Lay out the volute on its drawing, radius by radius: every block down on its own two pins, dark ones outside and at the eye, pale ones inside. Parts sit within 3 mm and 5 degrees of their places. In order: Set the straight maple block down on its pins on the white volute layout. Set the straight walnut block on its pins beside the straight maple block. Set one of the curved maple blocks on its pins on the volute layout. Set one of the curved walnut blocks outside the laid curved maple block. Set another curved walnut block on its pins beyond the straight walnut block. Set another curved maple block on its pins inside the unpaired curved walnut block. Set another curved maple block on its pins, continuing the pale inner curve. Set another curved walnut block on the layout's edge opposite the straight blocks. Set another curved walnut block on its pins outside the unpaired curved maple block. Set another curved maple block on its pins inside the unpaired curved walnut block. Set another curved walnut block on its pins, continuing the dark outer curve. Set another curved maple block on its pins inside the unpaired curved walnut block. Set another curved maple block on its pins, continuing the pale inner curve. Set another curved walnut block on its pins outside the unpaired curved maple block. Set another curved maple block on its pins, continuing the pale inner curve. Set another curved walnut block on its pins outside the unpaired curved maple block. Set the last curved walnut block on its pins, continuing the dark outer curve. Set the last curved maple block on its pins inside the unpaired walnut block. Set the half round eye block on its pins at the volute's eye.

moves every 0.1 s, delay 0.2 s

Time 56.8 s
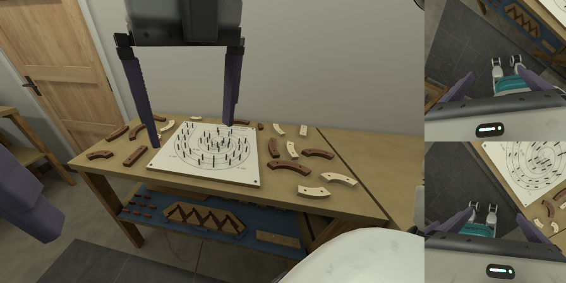C534 R493532305500600500587500549128e567480301 L447536258500600500587500549128e398482202 E470534

hold
B505500505
B517500518
B532501535
B545502549
R497501502 L498501501 B552503555
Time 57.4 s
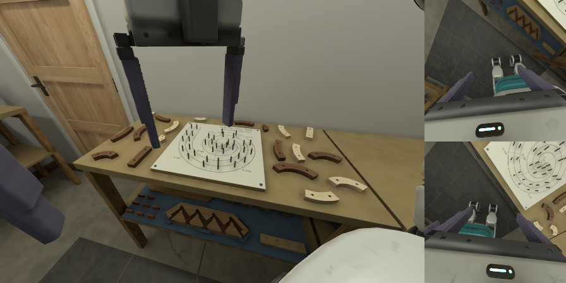C534 R493532305500600500587500549128e568480299 L447536258500600500587500549128e399483203 E470534

B552503555
B545502549
B533501537
R502499498 B518500520
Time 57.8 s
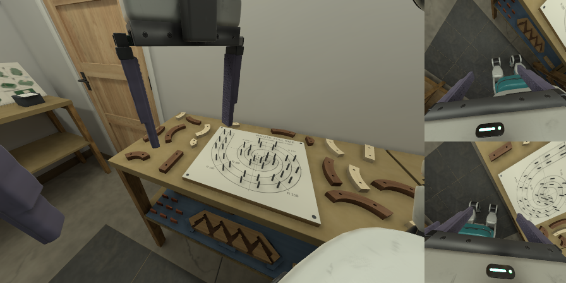C534 R493532305500600500587500549128e570480297 L447536258500600500587500549128e400482202 E470534

B505500503
L502499499 B501500490
B503500480
B508500471
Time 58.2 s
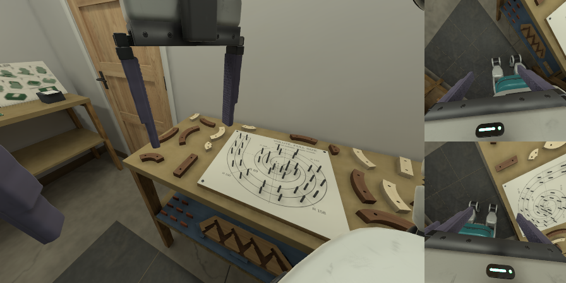C534 R493532305500600500587500549128e566480301 L447536258500600500587500549128e398483202 E470534

R500501502 B512500462
B514500454
R501500500 B516499447
B518499440
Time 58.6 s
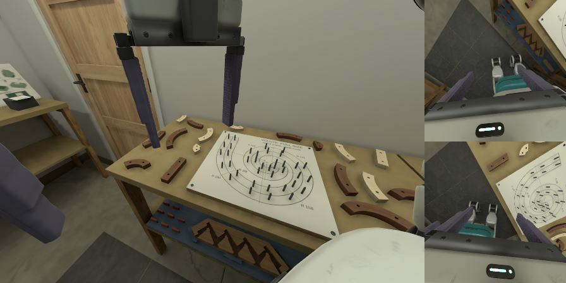C534 R493532305500600500587500549128e566480301 L447536258500600500587500549128e399482200 E470534

B520499433
L500500501 B521499428
R501500500 B522498425
B523498423
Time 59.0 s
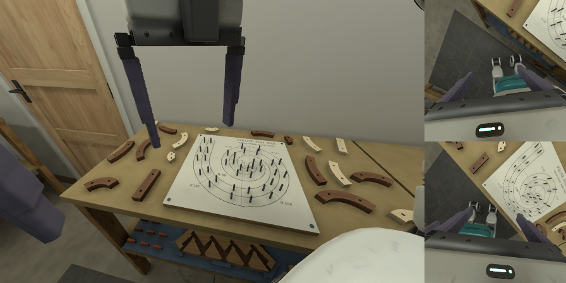C534 R493532305500600500587500549128e565480302 L447536258500600500587500549128e400482198 E470534

B523498422
B523498422
L501500500 B522499423
B521499426
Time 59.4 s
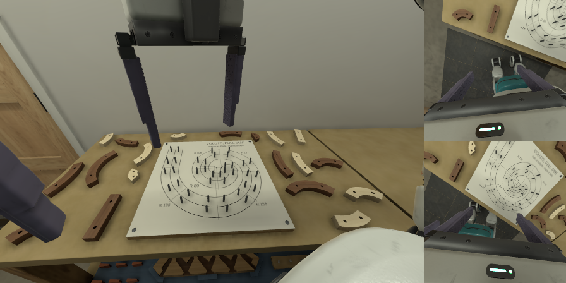C534 R494532305500600500587500549128e565480302 L447536258500600500587500549128e400482198 E470534

R500500500 B520499430
B519498434
B518499440
B516499447
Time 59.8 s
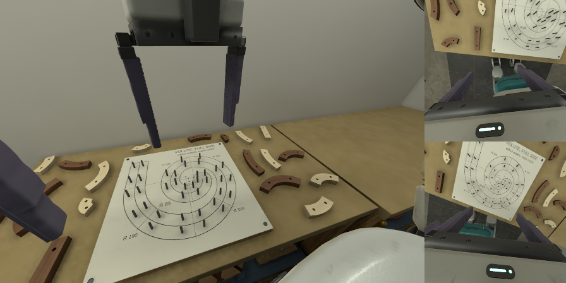C534 R494532305500600500587500549128e565480301 L447536258500600500587500549128e399482199 E470534

L499500499 B513500455
B510500464
R500500499 B508500473
R499500499 B505500483
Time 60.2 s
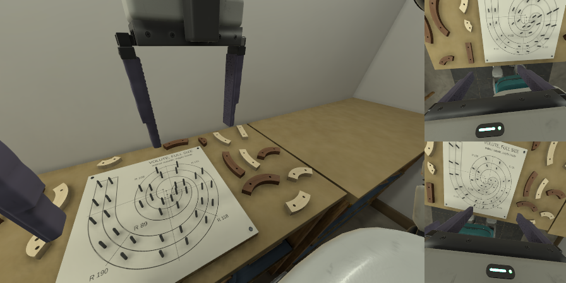C534 R494532305500600500587500549128e566480301 L447536258500600500587500549128e399482201 E470534

B502500493
hold
L500500499
hold
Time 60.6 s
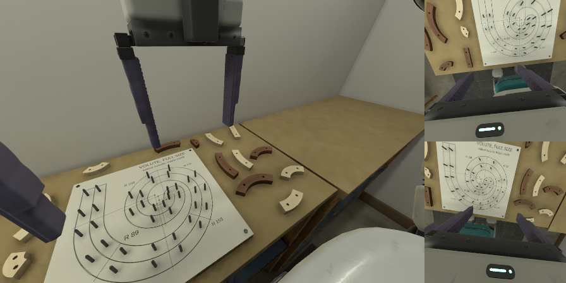C534 R493532305500600500587500549128e567480301 L447536258500600500587500549128e398482203 E470534

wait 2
E506504
E527517
E557537
E583555
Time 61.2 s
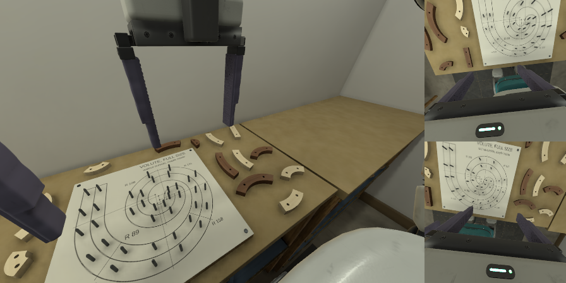C534 R494532305500600500587500549128e567480301 L447536258500600500587500549128e398482203 E470535

E593562
E582554
E554535
hold
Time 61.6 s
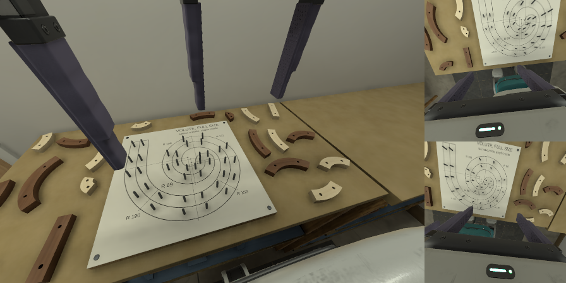C546 R517528305500600500598500521128e586476279 L459532275500600500598500521128e395478236 E487546

hold
hold
hold
hold
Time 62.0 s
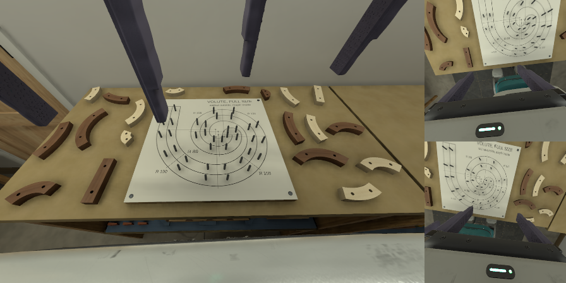C553 R530526302500600500600500502128e593473264 L468530283500600500600500502128e398476257 E498553

hold
R502500501500502500460 L498501500500500500460
R505500504500506500460 L494503501500500500460
R511500511501514500460 L485511502499500500460
R519500518501523500500 L475521502499501500460
R527500525501533500500e506499493 L465534504499501500460e469526494
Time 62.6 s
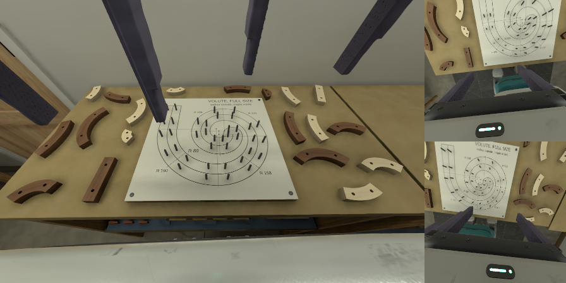C553 R531526303500600500600500498128e594474264 L467530283500600500600500502122e397477257 E498553

R533500530502541500460e506500494 L457546505498501500460e464534491
R536501532503545500460e509507501 L453556505498502500461e461542490
R537505533503546500476e510509505 L453561505e463547488
R537510534503546500500e510512508 L456560505499501501500e469546485
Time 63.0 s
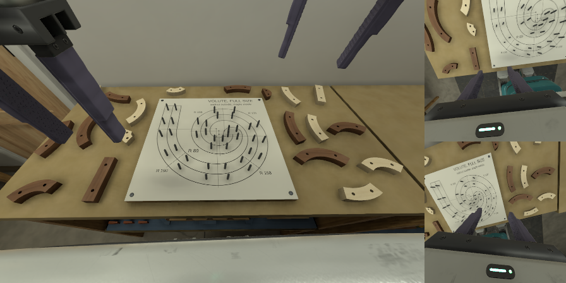C553 R543526313500600502587501451067e597474262 L452545285500600498600500501060e384488255 E498553

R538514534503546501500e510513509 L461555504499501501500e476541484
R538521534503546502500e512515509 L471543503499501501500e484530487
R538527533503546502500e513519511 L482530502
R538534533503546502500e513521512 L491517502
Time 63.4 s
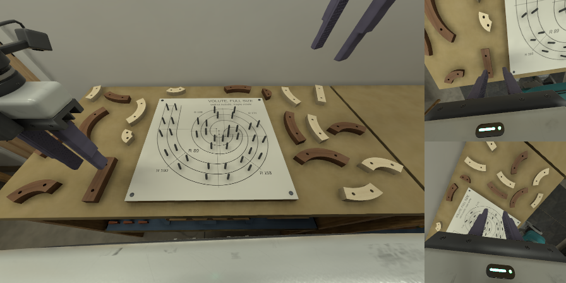C553 R560530328501600505534504406043e602479265 L433571287501600495600499498043e370509249 E498553

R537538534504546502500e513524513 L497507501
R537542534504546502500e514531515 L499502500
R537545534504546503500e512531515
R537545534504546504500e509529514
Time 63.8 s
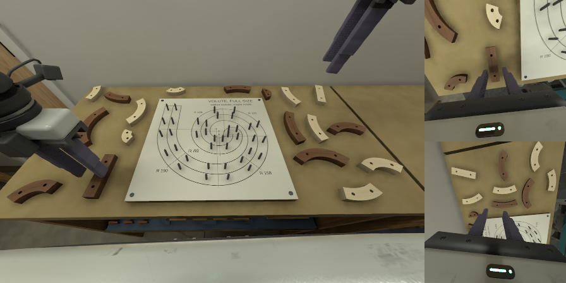C553 R577544343502600508464508407043e607489270 L428580288500600495600500498043e367514246 E498553

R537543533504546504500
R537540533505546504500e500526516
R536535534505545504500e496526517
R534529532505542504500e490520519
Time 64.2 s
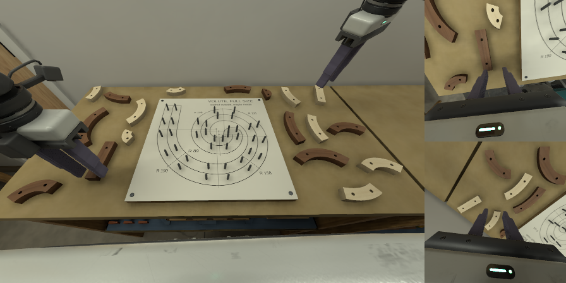C553 R594564357503599510412508454043e611502278 L427581288500600495600500498043e367514246 E498553

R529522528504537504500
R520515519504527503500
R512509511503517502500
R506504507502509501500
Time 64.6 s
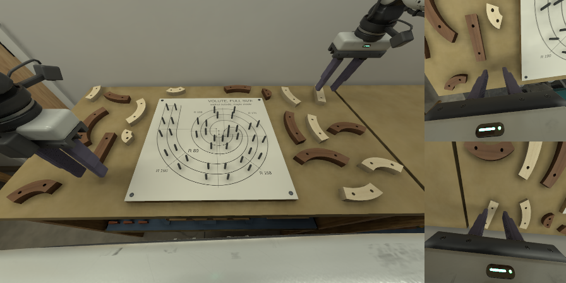C553 R609577370505599513401502516043e606512286 L428580288500600495600500498043e367514246 E498553

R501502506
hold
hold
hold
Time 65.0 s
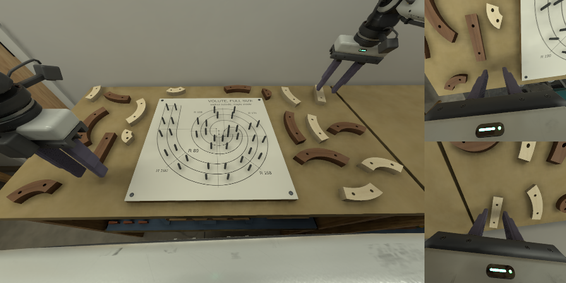C553 R613580374505599515406500533043e604514289 L428580288500600495600500498043e367514246 E498553

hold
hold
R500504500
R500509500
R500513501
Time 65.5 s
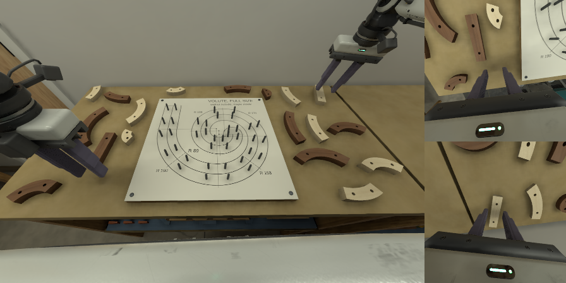C553 R613580374505599515405500532043e604514289 L428580288500600495600500498043e367514246 E498553

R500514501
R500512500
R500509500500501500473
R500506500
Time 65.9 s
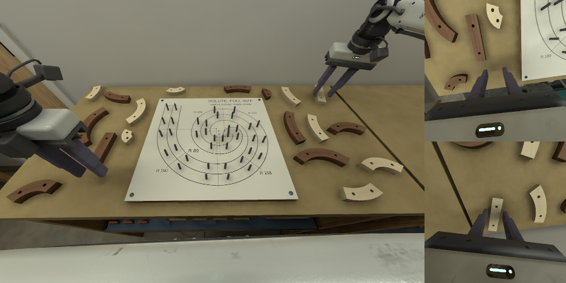C553 R613586374505599515405500532043e605516289 L428580288500600495600500498043e367514246 E498553

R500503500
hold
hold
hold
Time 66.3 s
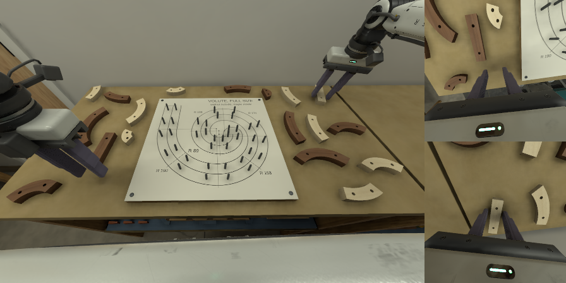C553 R613588374505599515406500533035e605518289 L428580288500600495600500498043e367514246 E498553

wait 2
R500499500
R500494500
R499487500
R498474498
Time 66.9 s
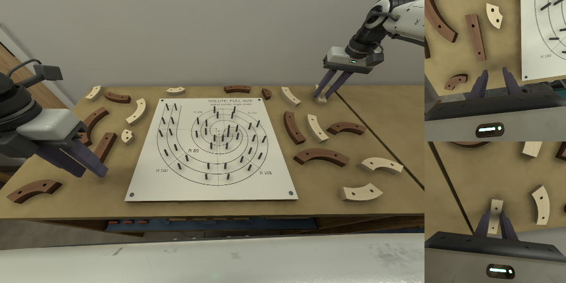C553 R613588374505599515406500533028e605518289 L427580288500600495600500498043e367514246 E498553

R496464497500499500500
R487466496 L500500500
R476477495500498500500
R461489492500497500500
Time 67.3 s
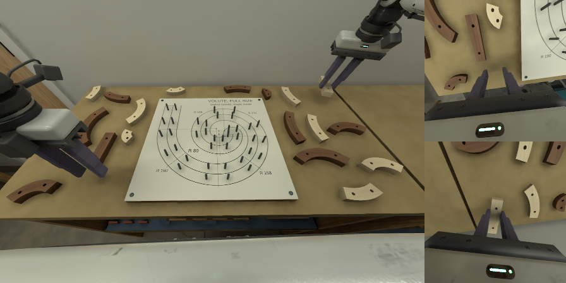C553 R611576373505599515405500533028e605513288 L428580288500600495600500498043e367514246 E498553

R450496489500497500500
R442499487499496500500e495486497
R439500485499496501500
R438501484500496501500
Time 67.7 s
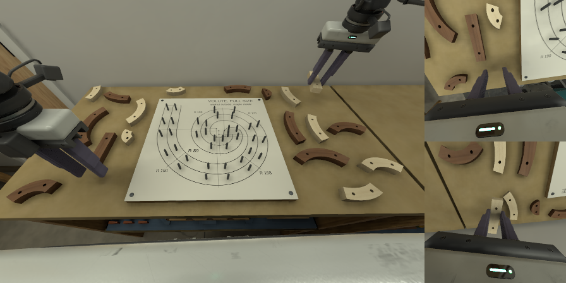C553 R593571370505599516404501528028e605507286 L428580288500600495600500498043e367514247 E498553

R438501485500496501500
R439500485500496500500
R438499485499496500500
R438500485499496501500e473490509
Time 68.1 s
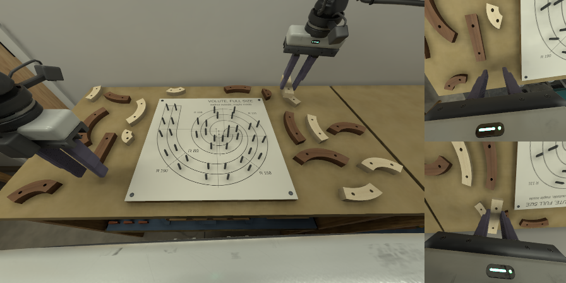C553 R565572363504599516403500522028e600502287 L428581288500600495600500498043e367514247 E498553

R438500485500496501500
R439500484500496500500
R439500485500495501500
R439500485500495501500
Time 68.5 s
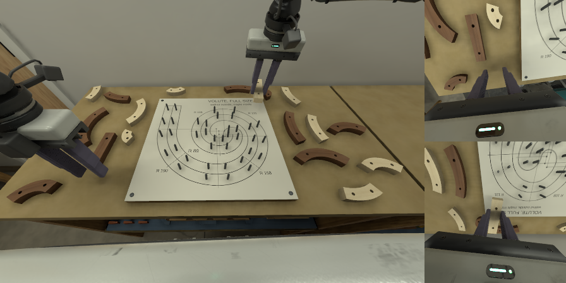C553 R537571357503599516401501516028e588498291 L428581288500600495600500498043e367514247 E498553

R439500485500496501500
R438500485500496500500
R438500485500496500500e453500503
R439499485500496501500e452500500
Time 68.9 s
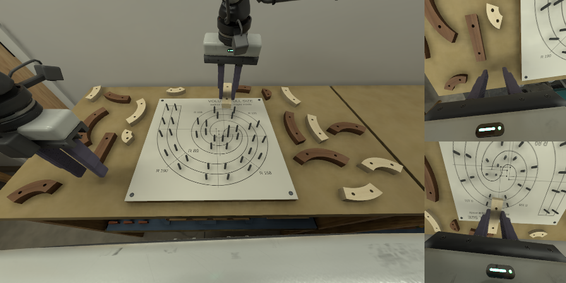C553 R510572350502599515400501510028e572497295 L428580288500600495600500498043e367514247 E498553

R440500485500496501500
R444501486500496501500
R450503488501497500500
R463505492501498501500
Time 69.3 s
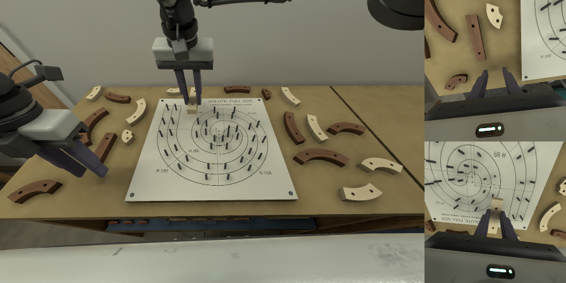C553 R483572344501599515400500504028e550498296 L428581288500600495600500498043e367514247 E498553

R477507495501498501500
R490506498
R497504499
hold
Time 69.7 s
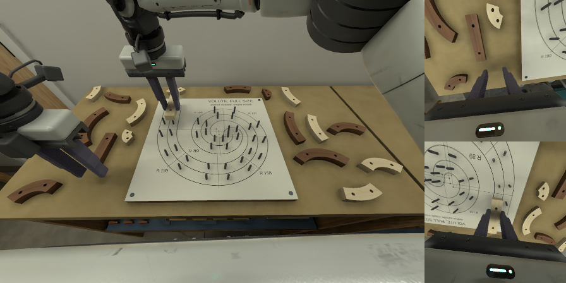C553 R468574340500599516400500500028e535502294 L428581288500600495600500498043e367514247 E498553

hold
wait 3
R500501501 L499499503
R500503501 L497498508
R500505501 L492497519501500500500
